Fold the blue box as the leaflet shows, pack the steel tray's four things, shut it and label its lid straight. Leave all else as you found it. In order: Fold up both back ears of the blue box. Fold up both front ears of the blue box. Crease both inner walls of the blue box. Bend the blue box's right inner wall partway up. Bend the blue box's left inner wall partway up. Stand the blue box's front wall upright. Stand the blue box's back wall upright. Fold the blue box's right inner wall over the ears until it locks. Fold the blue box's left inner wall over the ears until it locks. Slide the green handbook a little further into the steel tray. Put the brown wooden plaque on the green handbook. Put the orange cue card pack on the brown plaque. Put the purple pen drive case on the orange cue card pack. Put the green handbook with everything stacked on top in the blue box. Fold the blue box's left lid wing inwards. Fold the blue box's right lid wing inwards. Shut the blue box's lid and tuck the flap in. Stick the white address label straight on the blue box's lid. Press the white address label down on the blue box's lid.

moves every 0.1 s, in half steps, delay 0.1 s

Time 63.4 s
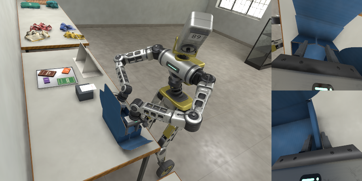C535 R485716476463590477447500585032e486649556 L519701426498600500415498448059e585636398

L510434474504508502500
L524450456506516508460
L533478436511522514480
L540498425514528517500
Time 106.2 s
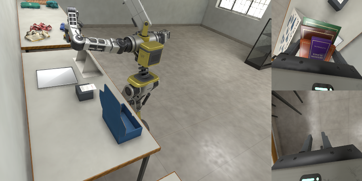C535 R511686699477593529579500561032e595629696 L394632579500600500440500420096e420609520

B440499514
B436499515
B435499516
B437499516
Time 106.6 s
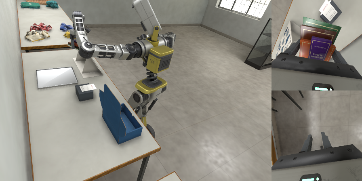C535 R524686679476593528576500565032e607629680 L411632554500600500444500417096e440609496

B441499514
B446500513
B454500511
B463500509
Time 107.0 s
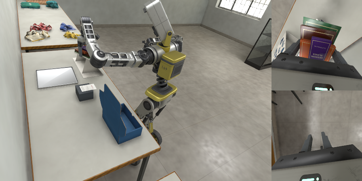C535 R539686657474593527573500568032e623629660 L433632526500600500448500415096e466609468

B474500506
B486500504
B493500501
B486500500
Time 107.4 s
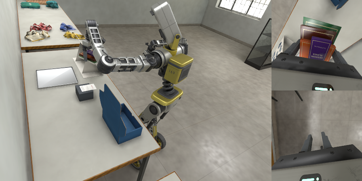C535 R544685649474593527572500569032e627629656 L440632517500600500449500414096e473609461

B471500500
B461500500
B461500500
B473500500
